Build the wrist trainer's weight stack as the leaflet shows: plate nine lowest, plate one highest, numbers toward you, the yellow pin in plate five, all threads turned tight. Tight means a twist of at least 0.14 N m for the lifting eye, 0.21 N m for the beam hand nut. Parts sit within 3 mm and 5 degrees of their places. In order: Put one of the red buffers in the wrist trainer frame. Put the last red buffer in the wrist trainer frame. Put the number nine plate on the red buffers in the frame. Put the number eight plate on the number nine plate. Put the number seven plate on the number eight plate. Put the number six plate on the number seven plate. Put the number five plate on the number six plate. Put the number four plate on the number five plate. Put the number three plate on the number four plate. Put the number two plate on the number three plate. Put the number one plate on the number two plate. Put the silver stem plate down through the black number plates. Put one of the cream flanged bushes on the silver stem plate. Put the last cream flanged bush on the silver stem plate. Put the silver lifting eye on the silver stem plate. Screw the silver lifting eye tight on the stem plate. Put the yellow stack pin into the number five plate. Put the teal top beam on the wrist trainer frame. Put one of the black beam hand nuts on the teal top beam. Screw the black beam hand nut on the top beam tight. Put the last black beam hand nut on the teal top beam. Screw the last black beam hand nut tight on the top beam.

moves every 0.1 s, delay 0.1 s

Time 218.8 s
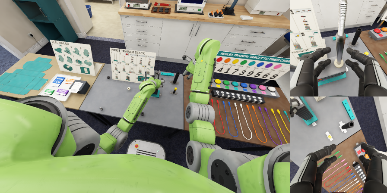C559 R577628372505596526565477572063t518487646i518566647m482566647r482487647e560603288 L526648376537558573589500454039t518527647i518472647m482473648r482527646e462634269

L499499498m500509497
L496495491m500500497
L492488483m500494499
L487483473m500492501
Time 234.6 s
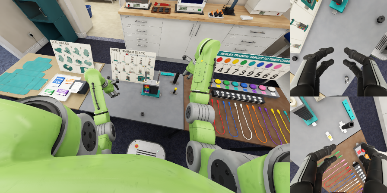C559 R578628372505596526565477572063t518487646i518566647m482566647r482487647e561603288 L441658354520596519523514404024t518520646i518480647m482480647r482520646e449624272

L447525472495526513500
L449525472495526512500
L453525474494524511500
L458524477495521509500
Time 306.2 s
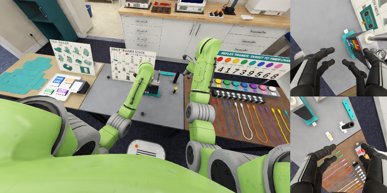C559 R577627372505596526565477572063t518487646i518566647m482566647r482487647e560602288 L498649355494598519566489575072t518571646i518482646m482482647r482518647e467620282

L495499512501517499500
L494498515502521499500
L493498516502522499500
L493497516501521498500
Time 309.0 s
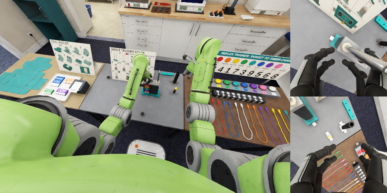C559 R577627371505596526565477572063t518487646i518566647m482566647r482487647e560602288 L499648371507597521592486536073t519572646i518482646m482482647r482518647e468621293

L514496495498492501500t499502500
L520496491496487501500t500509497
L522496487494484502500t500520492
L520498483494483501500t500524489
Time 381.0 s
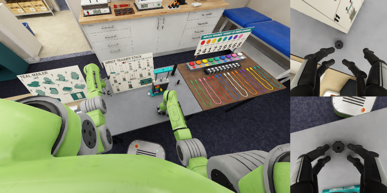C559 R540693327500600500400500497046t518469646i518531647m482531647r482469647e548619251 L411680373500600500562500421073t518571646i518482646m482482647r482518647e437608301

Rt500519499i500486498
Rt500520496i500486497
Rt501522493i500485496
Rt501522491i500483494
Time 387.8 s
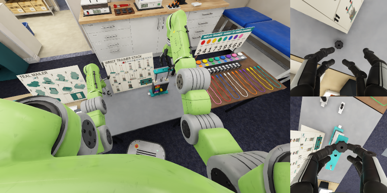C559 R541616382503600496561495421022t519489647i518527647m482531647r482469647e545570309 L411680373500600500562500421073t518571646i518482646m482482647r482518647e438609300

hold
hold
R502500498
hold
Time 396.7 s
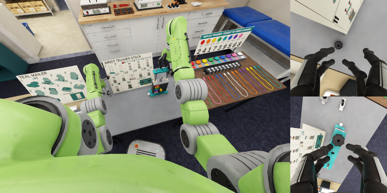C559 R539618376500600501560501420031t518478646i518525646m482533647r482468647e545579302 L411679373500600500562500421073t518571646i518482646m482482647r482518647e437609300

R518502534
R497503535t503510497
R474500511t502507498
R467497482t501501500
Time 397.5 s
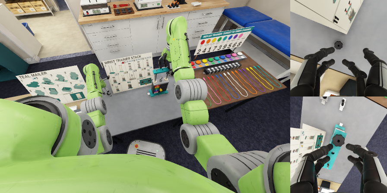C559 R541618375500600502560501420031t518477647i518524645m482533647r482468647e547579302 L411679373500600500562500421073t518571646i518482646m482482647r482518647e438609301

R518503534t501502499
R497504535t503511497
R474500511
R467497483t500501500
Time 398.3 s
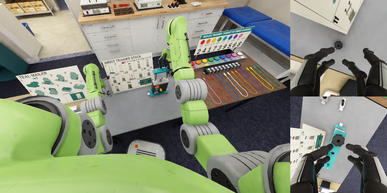C559 R539618376500600501560501420030t519479646i518525646m482533647r482468647e545579302 L411679373500600500562500421073t518571646i518482646m482482647r482518647e437609300

R518503535
R497503535t502510498
R474500511t501507498
R467497482t500501500
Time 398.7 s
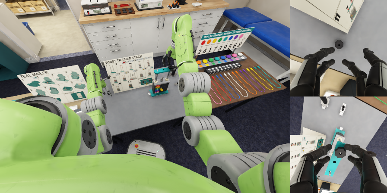C559 R545620385499600499560500420029t519477646i518522645m482533647r482468647e548575310 L411680373500600500562500421073t518571646i518482646m482482647r482518647e438609300

R482497462t500498501
R500497458
R525498485
R533501513
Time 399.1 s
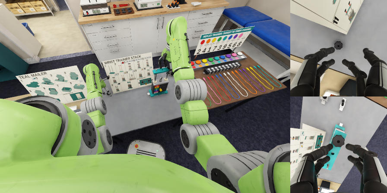C559 R539619376500600501560501420030t519478647i518524645m482533647r482468647e544580302 L411679372500600500562500421073t518571646i518482646m482482647r482518647e437609300

R523503526t500503499
R508503522t501512496i500499500
R493501506t501513496
R487497493t500502499
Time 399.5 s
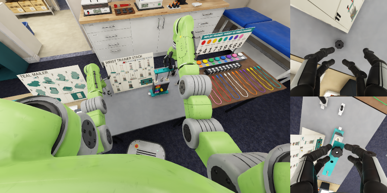C560 R547620382499600499560500420028t518478646i518522645m482533647r482468647e549577307 L412680373500600499562500421073t518571646i518482646m482482647r482518647e438609300

R488496488t500496502
R491497491
Rt500495502
Rt500498501
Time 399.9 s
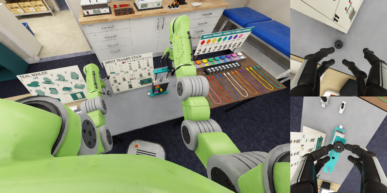C559 R542619381500600501560501420028t519479646i518522645m482533647r482468647e546578306 L411679373500600500562500421073t518571646i518482646m482482647r482518647e438609301

Rt500499500
hold
hold
R500499498t500501500
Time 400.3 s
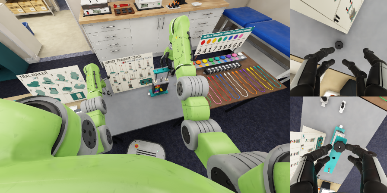C559 R542619381500600500560500420031t519477647i518523645m482533647r482468647e546578306 L411680373500600500562500421073t518571646i518482646m482482647r482518647e437609300

R501499498
R504500495
R508500493
R516500495
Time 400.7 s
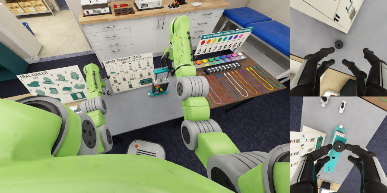C559 R542619380500600500560500420029t519477647i518523645m482533647r482468647e546578306 L411680373500600500562500421073t518571646i518482646m482482647r482518647e438609300

R521499502t500501499
R507500516t500505498
R486500524t500509497
R469499508t500503499
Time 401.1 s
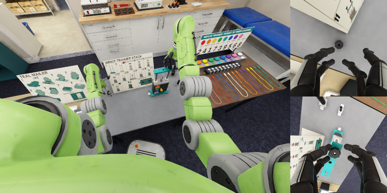C559 R546619384499600500560500420028t519478646i518522645m482533647r482468647e547575310 L411679373500600500562500421073t518571646i518482646m482482647r482518647e437609300

R466499485t500499501
R482499465t500497501
R504498462
R527498485
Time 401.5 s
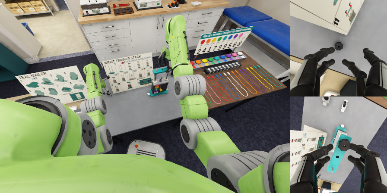C560 R537620379500600500560500420035t519479646i518529646m482533647r482468647e543578304 L410679372500600500562500421073t518571646i518482646m482482647r482518647e436609299

R532501513t500499500
R518502532t501505499
R495502534t502514498
R473500511t501509498
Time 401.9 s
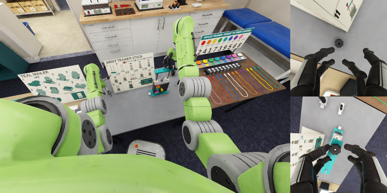C559 R546620384500600499560500420029t519477647i518522645m482533647r482468647e548575311 L412680373500600500562500421073t518571646i518482646m482482647r482518647e438609301

R467497483t500501500
R483497463t499496501
R499498458t499495501
R524498484i500491498
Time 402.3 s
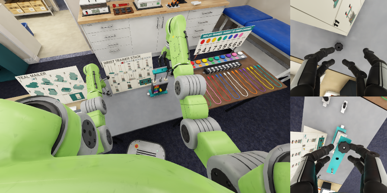C560 R538619378499600501560501420031t519479646i518526646m482533647r482468647e544580301 L410679372500600500562500421073t518571646i518482646m482482647r482518647e436609299

R531501513
R518502534
R497502535t503512497
R474500511t502509498
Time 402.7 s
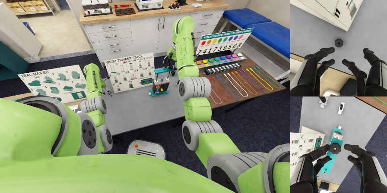C559 R546620384500600499560500420029t518476647i518521644m482533647r482468647e549576311 L412680373500600500562500421073t518571646i518482646m482482647r482518647e439609301

R466497484t500501500
R477496471t499497501
R487497470t499496501
R504498487
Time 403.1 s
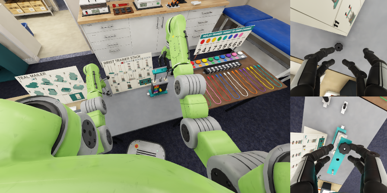C559 R536619380499600501560501420034t519479646i518528646m482533647r482468647e542579304 L410679372499600500562500421073t518571646i518482646m482482647r482518647e435609299

R511501503i500495499
R512502509
R511502507
hold
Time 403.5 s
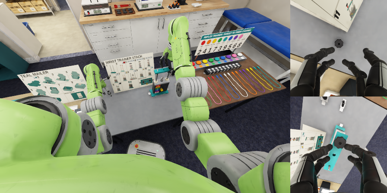C559 R541619381500600500560500420030t518478647i518523645m482533647r482468647e547579307 L412680373500600500562500421073t518571646i518482646m482482647r482518647e438609301

hold
hold
hold
hold
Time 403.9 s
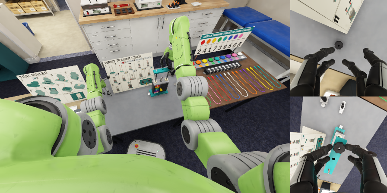C559 R542620381500600500560500420030t518478647i518523645m482533647r482468647e546578306 L411679373500600500562500421073t518571646i518482646m482482647r482518647e437609300

hold
R501500497t500503500i500503501m500497500r500503500
R500499495t500505500m500491500r500509500
R500500495t500505500m500488500r500512500
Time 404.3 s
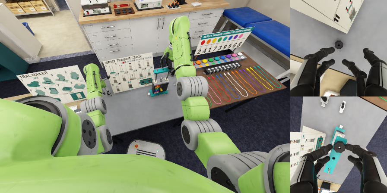C559 R542620381500600500560500420030t518478647i518524645m482532647r482468647e546578306 L411680373500600500562500421073t518571646i518482646m482482647r482518647e437609300

Rt500501500m500487500r500512500
Rt500500499m500487500r500512500
Rt500508497i500490498m500492497r500508497
Rt500519492i500476491m500481490r500519490
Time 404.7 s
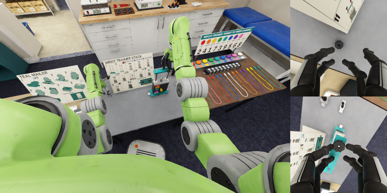C559 R542620380500600500560500420030t519480647i518526646m482516647r482483647e546579305 L411680373500600500562500421073t518571646i518482646m482482647r482518647e438609300

Rt500528487i500464483m500471482r500529482
Rt500530484i500464481m500473483r500527483
Rt500531484i500462480m500477486r500523486
R501499498500503500500
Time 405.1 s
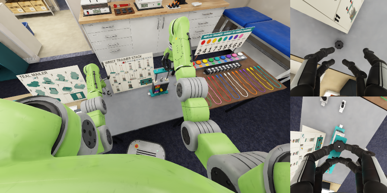C559 R542620380500600500560500420022t519483646i518520645m482505640r482495640e546579305 L411680373500600500562500421073t518571646i518482646m482482647r482518647e438609300

R500499500500517500500
R499499502500532500500e498499506
R499499503500541499500
R500499503500543499500
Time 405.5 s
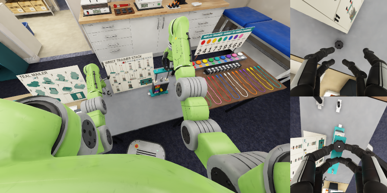C559 R541620381500600500535500406021t519483646i518520645m482505640r482495640e546579307 L411680372500600500562500421073t518571646i518482646m482482647r482518647e438609300

R501499503501543500500e499500508
R501499503501543500500
R502499502500543500500
R503499502500543500500
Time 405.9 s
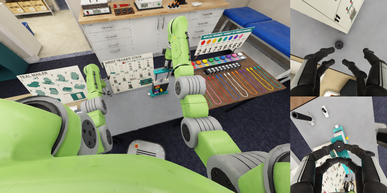C559 R541621384500600501476501403021t518483646i518520645m482505640r482495640e545580309 L411680372500600500562500421073t518571646i518482646m482482647r482518647e438609299

R504499501500544500500e502498507 Le499500503
R504499500500542500500e502498505
R503499499500532500500e502498505
R502499497500522501500
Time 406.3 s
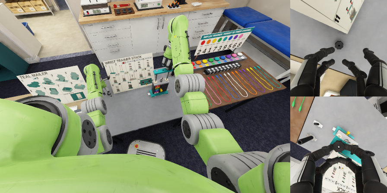C560 R542621386501600500431501428021t518482646i518519645m482505640r482495640e546580310 L411680372500600500562500421073t518571646i518482646m482482647r482518647e437609299

R501499497500516501500
R501499497500515501500
R501499496500515500500
R501499496500517500500
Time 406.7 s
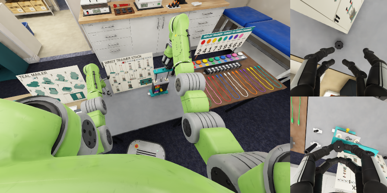C559 R543620387500600500413501450021t518482646i518519645m482505640r482495640e546580312 L411680372500600500562500421073t518571646i518482646m482482647r482518647e437609299

R503499497500526500500
R504499497500536501500e503499504
R505499496500542501500e504498503
R505499495500543501500e503499502
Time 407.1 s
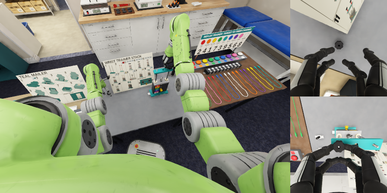C560 R545620387501600500402501480021t518482646i518519645m482505640r482495640e547581312 L411680372500600500562500421073t518571646i518482646m482482647r482518647e437609299

R505499495500543501500e503498501 Le500501503
R504499494500543501500e503497499 Le500502503
R503499493500543500500e503497498 Le500502503
R503499492500543500500
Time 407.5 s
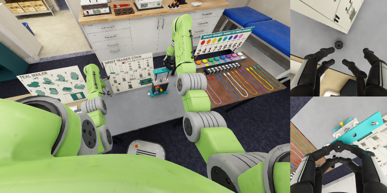C559 R547621387500600500408500539021t518483646i518520645m482505640r482495640e548580312 L411680372500600500562500421073t518571646i518482646m482482647r482518647e437610299

R502499492500543501500
R501499492500543501500
R500499491500543500500
R500499491500541500500
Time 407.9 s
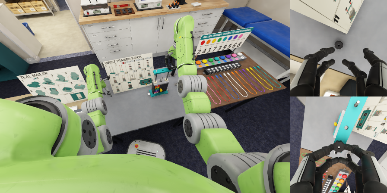C559 R549621385500600500446500584021t518483646i518520645m482505640r482495640e549583311 L411680372500600500562500421073t518571646i518482646m482482647r482518647e437611300

R499499493500532501500
R498499495500522501500
R498499496500517500500t501531483i499463480
R498499496500515500500i499463480
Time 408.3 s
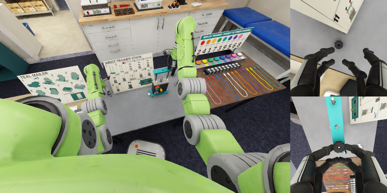C559 R550621383500600500488500599021t517483646i518520645m482505640r482495640e550586311 L411680373500600500562500421073t518571646i518482646m482482647r482518647e437611300

R498499496500515500500t502531483i498463480
R499499496500515500500i498462480
R499499496500515500500i498463480
R498499496500515501500i498462480
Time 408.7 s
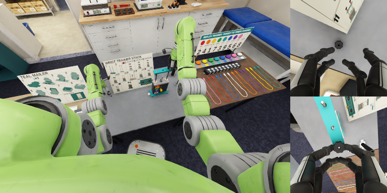C559 R550621382500600499508501600021t517483646i518520645m482505640r482495640e550586310 L411681373500600500562500421073t518571646i518482646m482482647r482518647e437611300

R500499499500497500500i498462479
Ri498462480
R501499499i498462479
Ri498462479
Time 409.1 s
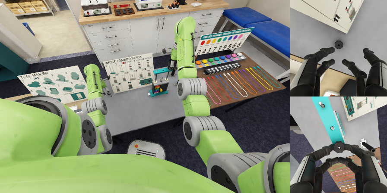C559 R550621382501600499509501600021t518483646i518520645m482505640r482495640e550585310 L411681373500600500562500421073t518571646i518482646m482482647r482518647e437611300

Ri498462479
R500499498500503500500i498462479
R499499497501508501500i497462479
R498499497501514501500i497462479
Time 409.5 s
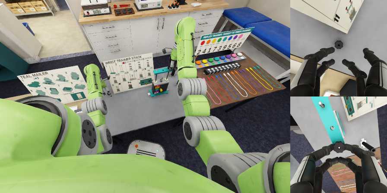C559 R550621382501600499512501599021t518483646i518520645m482505640r482495640e550585310 L411681373500600500562500421073t518571646i518482646m482482647r482518647e437611300

R499499497501516500500i497462479
R499498497501515500500i497462479
Ri497462480
R499499498500505500500i497462479
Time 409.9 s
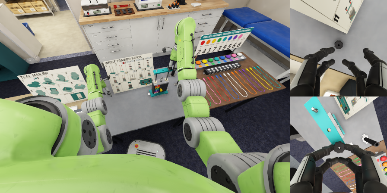C559 R549621381500600500530500596021t517483646i518520645m482505640r482495640e550586309 L411680373500600500562500421073t518571646i518482646m482482647r482518647e437611300

Ri497462479
Ri497462479
Ri497462479
Ri497462479
Ri497462479
Ri496462479
Rt501523489i497472487m500484491r500516491 L500501499t500488501i500490500m500490500r500510499
Rt500507498i499491498m500495498r500505498 L500507499t500479500
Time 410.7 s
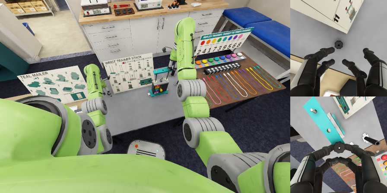C559 R549621381500600500531500595021t517483646i518521645m482505640r482495640e549586309 L411681373500600500562500421072t518570646i518482646m482482647r482518647e437611300

Rt500499500i500500501m500501500r500499500 L500513499t500477500
R500499499t501499500i500501500m500501500r500499500 L500515498t500481499r500504500
R501497499t501499500i500501500m500501500r500499500 L500513498t500486500
R501489498t501499500i500502500m500502500r500498500 L500506499t500488500
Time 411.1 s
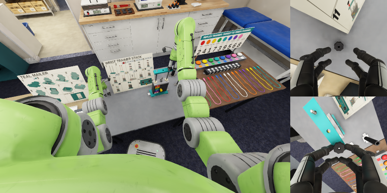C559 R549621381500600500532500595027t517480647i518523646m482507641r482493641e550586309 L411687373500600500562500421052t518541646i518472646m482473647r482528646e437613301

R501479498t500495500i500506500m500509502r500491502 Lt500488500
R501471498t501491499i500508500m500515504r500485504 Lt500497500i500506499m500506499r500494499
R502469498t501493499i500506500m500515504r500485504 Lt500489497i500519494m500519494r500481494
R505474499t501497500i500502500m500511503r500489503 Lt500496500i500499500m500499500r500501500
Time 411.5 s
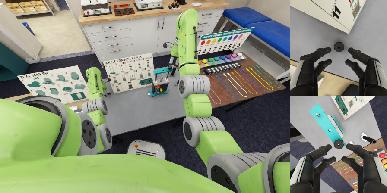C559 R549612381500600500532500595040t518473646i518529646m482518644r482482644e550579309 L411687373500600500562500421040t518532646i518475646m482476646r482525646e437613301

R508485499499501501500i500498501m500507502r500493502 Lr500507502
R514499499499503501500e507493503 Li500489503m500489503
R520511498500504500500e510503500 L501499499
R528521495502505499500m500502500r500498500e513515493
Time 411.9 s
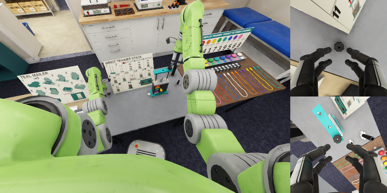C559 R555609381500600499535501594040t519472647i518528647m482527647r482473646e553573309 L411688373500600500562500421039t518528646i518473646m482473647r482527647e437613301

R534528492504506499500m500501500e515524486
R540533490506508499500e518530482
R542536489506509499500
R538534490505508500500
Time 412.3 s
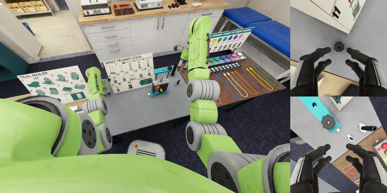C559 R570622379501600506545494589040t519472647i518528647m482528647r482472646e559584302 L411687373500600500562500421039t518528647i518472647m482472647r482527647e437613301

R531528492504506500500
R522521494503504500500
R515514495502503499500
hold
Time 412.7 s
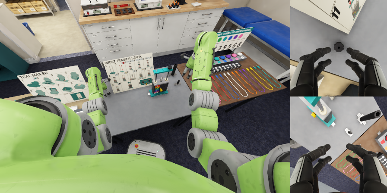C559 R579631377502599510550490586040t519472647i518528647m482528647r482472646e562592298 L410687373500600500562500421039t518528647i518472647m482472647r482527647e437613301

R502501498
R500499499501500500500
hold
hold
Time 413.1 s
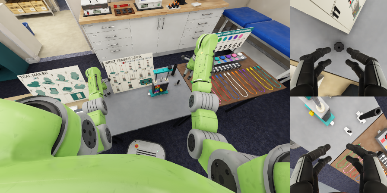C559 R580632376502599511551489585040t519472647i518528647m482528647r482472646e563594298 L411687373500600500562500421039t518528647i518472647m482472647r482527647e437613301

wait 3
R500499498
hold
hold
L501500499
L501506499
L501511498
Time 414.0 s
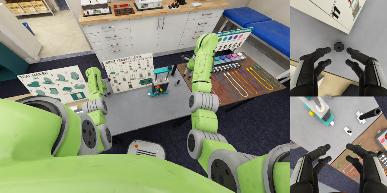C559 R580632376502599511551489585040t519472647i518528647m482528647r482472646e563595297 L411687373500600500562500421039t518528647i518472647m482472647r482527647e437613301

L500512498500499500500
L500511498
L500508499
L501506498
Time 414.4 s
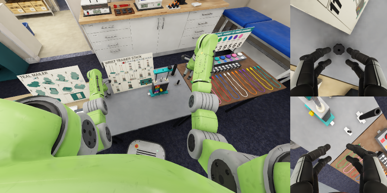C559 R580632376502599511551489585040t519472647i518528647m482528647r482472646e563595297 L411692372500600499562499422039t518528647i518472647m482472647r482528647e437614301

L501502499501500500500
hold
hold
Lt500491500i500510500
